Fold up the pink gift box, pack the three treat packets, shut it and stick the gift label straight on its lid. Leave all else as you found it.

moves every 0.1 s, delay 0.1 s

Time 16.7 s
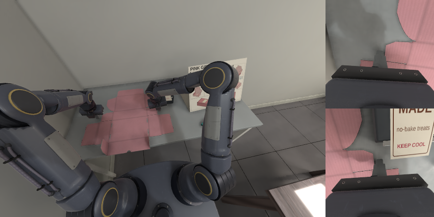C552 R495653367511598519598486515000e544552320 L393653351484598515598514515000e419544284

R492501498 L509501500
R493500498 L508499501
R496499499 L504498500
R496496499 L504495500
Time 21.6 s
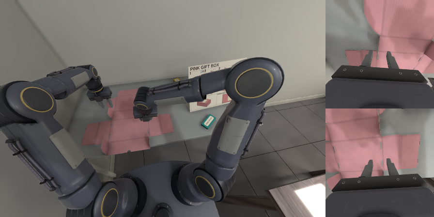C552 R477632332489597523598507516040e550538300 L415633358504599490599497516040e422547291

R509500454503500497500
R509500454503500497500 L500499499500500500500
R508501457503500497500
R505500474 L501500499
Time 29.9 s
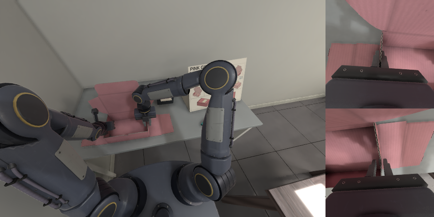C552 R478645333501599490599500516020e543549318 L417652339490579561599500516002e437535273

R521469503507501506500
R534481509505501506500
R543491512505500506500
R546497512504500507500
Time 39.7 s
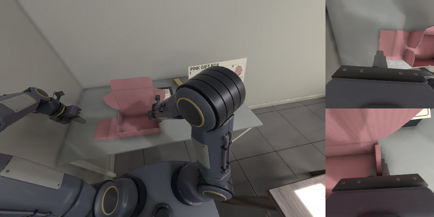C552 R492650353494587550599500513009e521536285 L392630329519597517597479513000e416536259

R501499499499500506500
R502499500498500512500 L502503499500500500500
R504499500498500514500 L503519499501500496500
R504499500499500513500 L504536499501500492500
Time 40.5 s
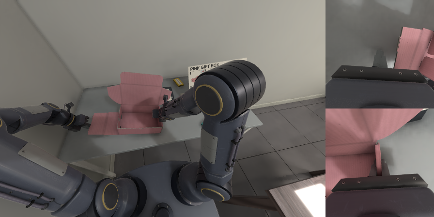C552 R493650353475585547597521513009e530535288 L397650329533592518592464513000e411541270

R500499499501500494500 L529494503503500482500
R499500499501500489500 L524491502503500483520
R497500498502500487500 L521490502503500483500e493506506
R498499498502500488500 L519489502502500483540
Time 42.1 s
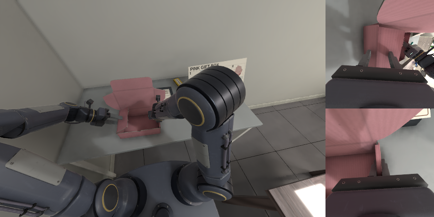C552 R492650353494587549599499514009e521536285 L438636335563574526574434510052e413539266

L504505505502497519500
L502507506503496519500
L500508507505496519500
L500508507505497519497
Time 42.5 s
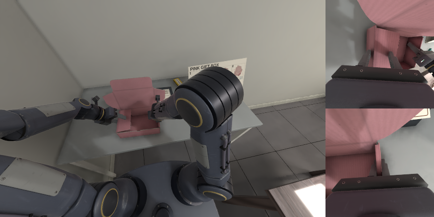C552 R492650353494587550599499513009e520536285 L439638338538587531589456512052e418536260

L500508506505497518497
L500509506506497517500
L500512507506498517500
L499516508507499517495
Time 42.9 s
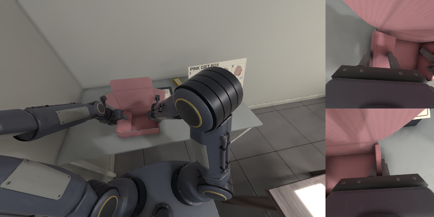C552 R492650353495587550599499513009e520536285 L439642341513591540597480513049e424534261

L498520507507499515500
L499522506507499513500
L499515503505500508500
hold
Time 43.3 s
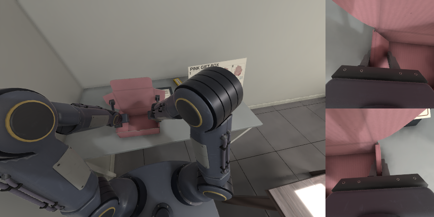C552 R492650353494587549599499513009e520536285 L438650344494587549599500513045e443533270

hold
hold
L496500499500499500490
L492500499500499500490
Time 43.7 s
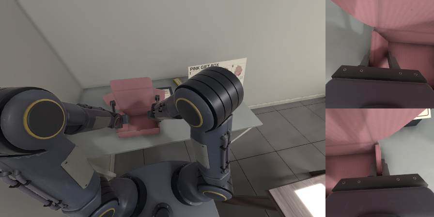C552 R492650353494587549599499513009e520536285 L438650344493586550599500513045e446534272

L491499498500500500477
L492498498500500500472
L494498498
L494498499499500501490
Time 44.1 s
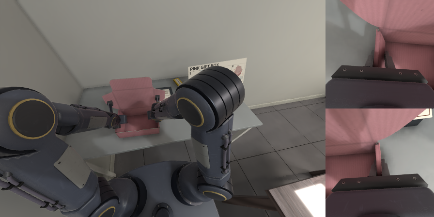C552 R491650353493587549599501513009e521536285 L435650343494586550599499513024e443533271

L495498499499500502490
L496497499500499502490
L498497498
L499498499
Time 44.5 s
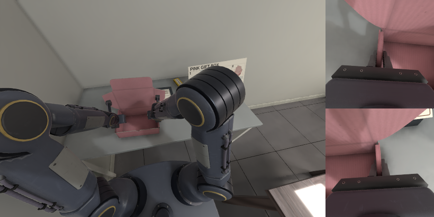C552 R491650353492587549599501513009e521536285 L434649343494586550599499513015e441533270

hold
hold
L500499499500500501493
hold
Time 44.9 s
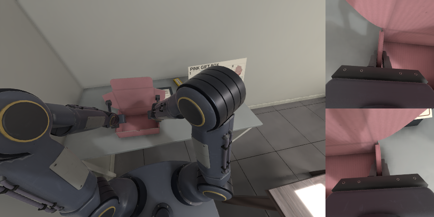C552 R492650353493587549599501513009e521536285 L434648343494586550599500514011e441533270

L501499500
L501502500
L501506499
L500509499
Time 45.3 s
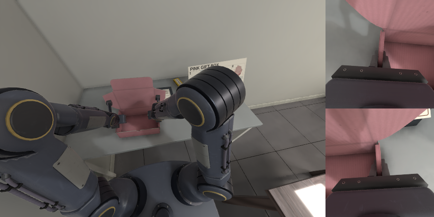C552 R492650353493587549599500513009e521536285 L434649343493586550599500513009e443533270

L500508499
L500506499
L500506499
hold
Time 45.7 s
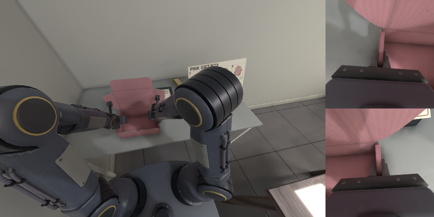C552 R492650353494587549599499513009e520536285 L434651343494586550599500513010e442534273

hold
R488499514 L488504514
R476499529 L476502529
R470499536 L470500536
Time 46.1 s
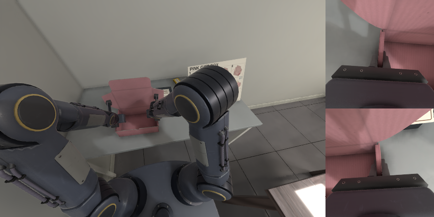C552 R488650358494587549599499513009e519537288 L430651348494586550599500513009e440535275

R471498534 L471499534
R471498534 L472497534
R474498531501500501521 L474496531500500500521
R485498515 L485496520
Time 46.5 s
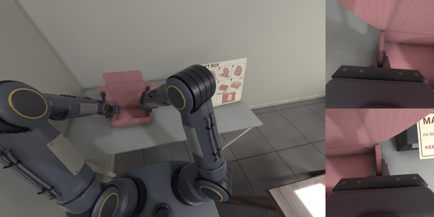C552 R476650373494587549599500513009e517544299 L418651363493587550599500513009e428540281

R496495499500500500500 L495495505499499500500
R503478488493499499500 L501480495493499500500
R505461486486500498540 L502465490487500499500
R507455487482500498540 L502459488484500498500
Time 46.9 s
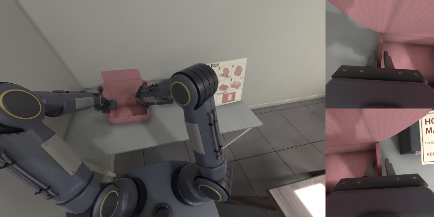C552 R474644373495590543599500513037e519544303 L416645365494590543599500513030e424541281

R512457487481499498532 L500460485484499498510
R530471491485498498500 L492470478486499498500
R547487495490497498500 L482481470490499498500
R555494498491496498500 L475489465492498499500
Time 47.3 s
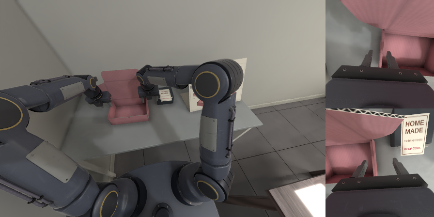C552 R483629368497598520599500515076e533542305 L413630357497597523599500514040e422538274

R554495498492496499500 L473493463493498499500
R554496498492496499500 L472495463493498499500
R549496498493497498500 L475495466494499499500
R531497499495498498500 L484497479496499500500
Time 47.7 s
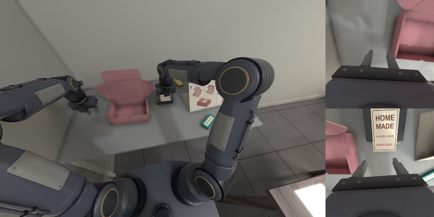C552 R506627368498600508598500521076e548540303 L401627341498599513599500517040e419537265

R514498499 L493499491
L499500498
L500499499500500500500
hold
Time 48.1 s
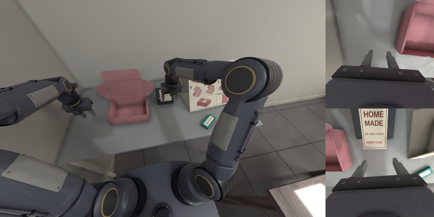C552 R512627368499600505597500523076e551540303 L398627337498599510598500517040e418536262

hold
L501499499
R501496500 L501496499e502497502
R501490500e503492502 L501490499e502490502
R500483499e503485502 L501483499e501483502
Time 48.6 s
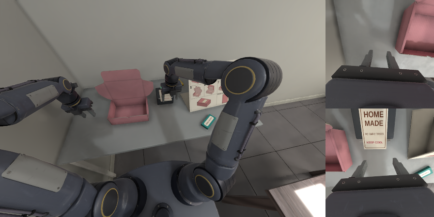C552 R512627368499600505597500523076e551540303 L398627337498599510598500517040e418536262

R500478499e501480500 L500477499e500480501
R501473499e500478499 L500472499e500479499
R501475499e500479499 L500475499e500479500
R500479499e500480500 L501479499e500480502
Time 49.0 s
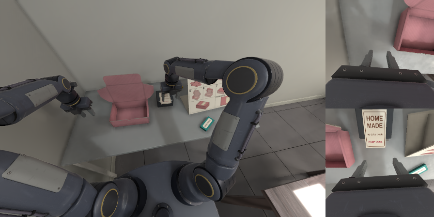C552 R512625368499600505597500522076e552540303 L398625337498599510598500517040e419536262

R500480499e499480501 L501480500e500480502
R500478499e500480500 L501478499e500480501
R500480499e500480501 L501480499e500480501
R501480499e500480501 L501480499e500480502
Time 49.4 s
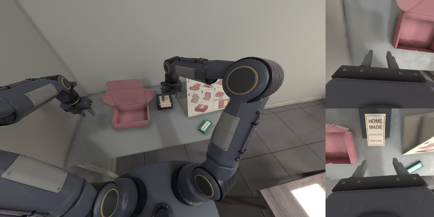C552 R512625368499600505597500522076e552540302 L398625337498599510598500517040e419536262

R501479499e500479501 L500479499e500480502
R501477499e500479500 L500478499e500479501
R501478499e499480501 L500479499e500480501
R500480500e499480501 L501480499e500480502
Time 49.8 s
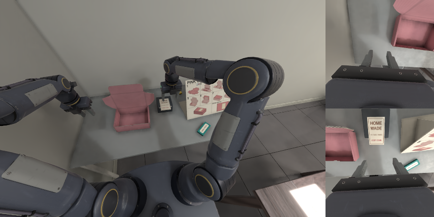C552 R512625368499600505597500522076e552540303 L398625338498599510598500517040e419536262

R500486499e499481503 L501485499e500481503
R501492499e499487503 L501492499e500487504
hold
hold
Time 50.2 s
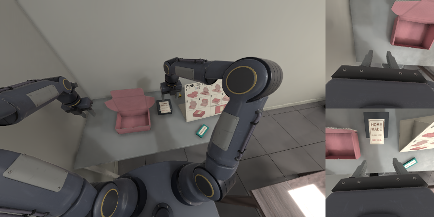C552 R512627368499600505597500522076e552540303 L398627338498599510598500517040e419536263

R500499499
hold
hold
B504499500
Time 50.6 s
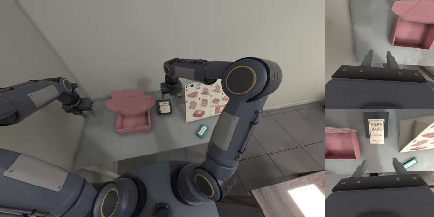C552 R512627368499600505597500522076e552540303 L398627337498599510598500517040e419536262

B513498500
B525496500
B538494500
B548492500
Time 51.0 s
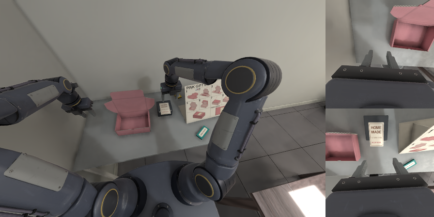C552 R512627369499600505597499522076e552540305 L398627338498599511598500517040e419536264

B556491500
B559490500
B560490500
B559490500
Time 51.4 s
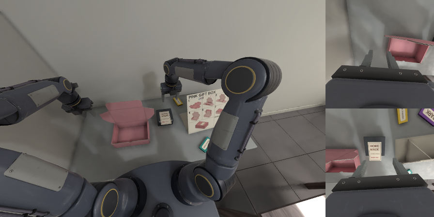C552 R512627368499600505597500522076e552540303 L398627338498599510598500517040e419536263

B553491500
B545492500
B535494500
B525496500
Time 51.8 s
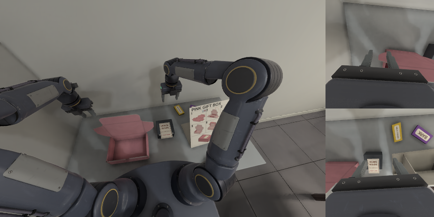C552 R512627367499600505597500522076e552540302 L398627337498599510598500517040e419536261

B512498500
hold
hold
hold
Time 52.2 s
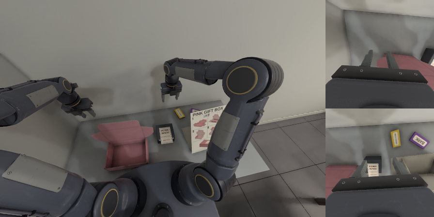C552 R512627367499600505597500522076e552540302 L398627337498599510598500517040e419536261

hold
hold
hold
hold
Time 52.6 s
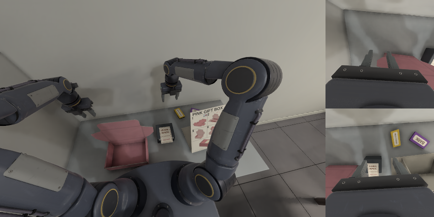C552 R512627368499600505597500522076e552540303 L398627337498599510598500517040e419536262

R512517507499497500500
R524536516499495500500
R529543520499494500500
R529542519499493499500
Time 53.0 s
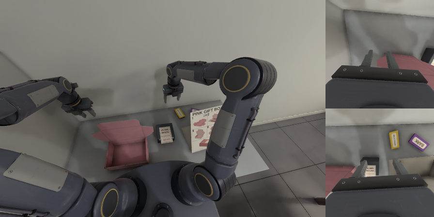C552 R517635372499600504597500526076e552542308 L398627338498599510598500517040e419536263

R528541518499493499500
R528542518499494500500
R527541518499494500500
R526538517499494499500
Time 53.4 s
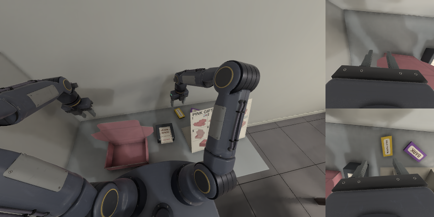C552 R529653380500600502593500536076e555551319 L398627337498599510598500517040e419536262

R516523510
R507508504500499500500
hold
R500499499
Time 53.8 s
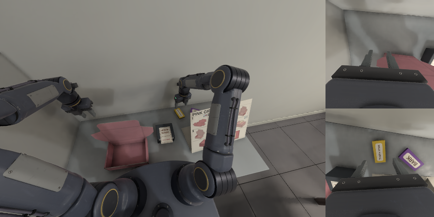C552 R536664385500600500591500541076e556558325 L398627337498599510598500517040e419536262

hold
hold
R500517498
R500535498
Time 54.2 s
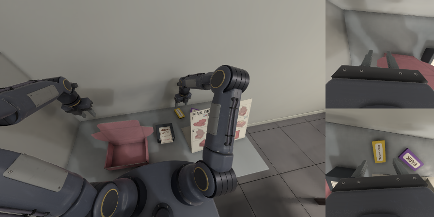C552 R536665385500600500591500541076e556558325 L398627337498599510598500517040e419536262

R500541498
R500538499
R500532499
R500524499500500500472
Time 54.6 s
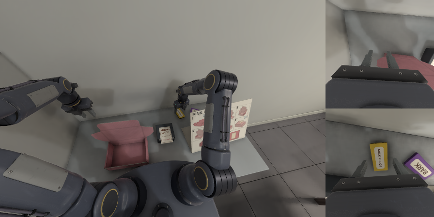C552 R536683385500600500591500541076e555567332 L398627337498599510598500517040e419536262

R500516499
R501509499
hold
R500500499
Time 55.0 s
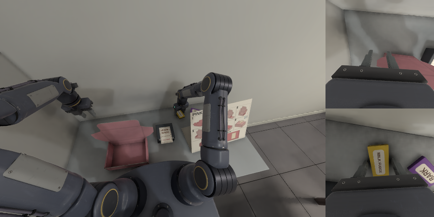C552 R536689385500600500591500541062e554572335 L398627337498599510598500517040e419536262

hold
hold
hold
R500497499
R500483499
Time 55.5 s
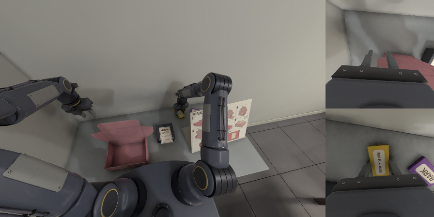C552 R536689385500600500591500541051e554572335 L398627337498599510598500517040e419536262

R500468499
R500461499
R500462499
R500462499
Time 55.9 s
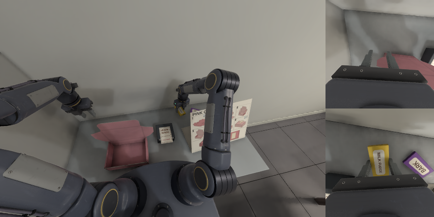C552 R536676385500600500591500541051e555565331 L398627337498599510598500517040e419536262

R500465499
R501477499
hold
R500499500
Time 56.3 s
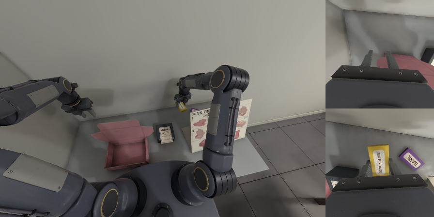C552 R536664384500600500591500541051e556558325 L398627337498599510598500517040e419536262

hold
R498499497
R484497484501502500500
R469495471501504500500
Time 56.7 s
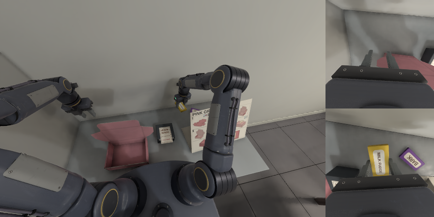C552 R535664383500600500592500540051e556558325 L398627337498599510598500517040e419536262

R462494465500504500500
R463495463499504500500
R467496459499505500500
R473496456500505500500
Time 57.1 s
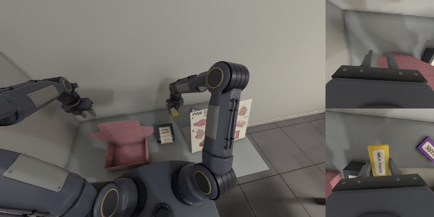C552 R519663368500600500594500534051e549551319 L398627337498599510598500517040e419536262

R481496452500505501500
R490497450500505501500
R498499448499504500500
R503499447499504500500
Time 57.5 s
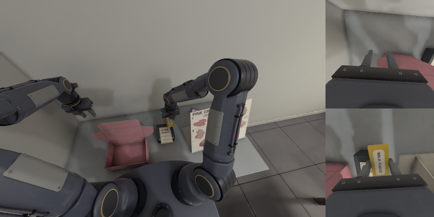C552 R512661347500600501596500527051e545544310 L398627337498599510598500517040e419536262

R504499448500504500500
R503499447500504500500
R496500449499505500500
R485500453499505500500
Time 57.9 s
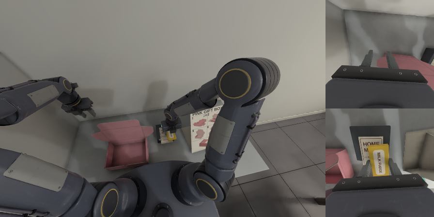C552 R512661325500600501598500521051e546537299 L398627338498599510598500517040e419536263

R471501461
R460501472500501500500
R452501483500501500500
R449501489
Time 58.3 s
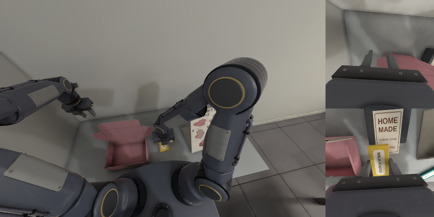C552 R498662310500600500599500517051e536536293 L398627338498599510598500517040e419536263

R450501492
R449501493500501501500
R449501493e468512502
R449501493
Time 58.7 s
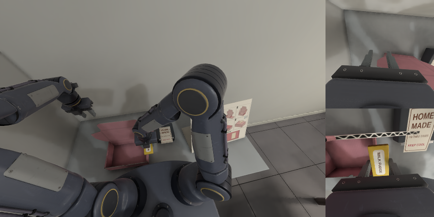C552 R476663307501600500599499516051e520539293 L398627338498599510598500517040e419536263

R449501493
R450501493500501501500
R450501493
R451501493
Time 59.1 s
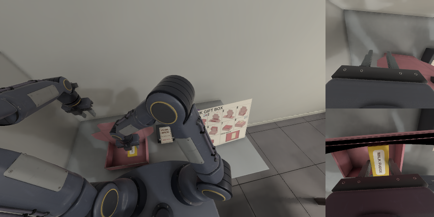C552 R453664304500600500599500515051e506546292 L398627338498599510598500517040e419536263

R451502493
R452506493500501500500
R468522495
R486538498
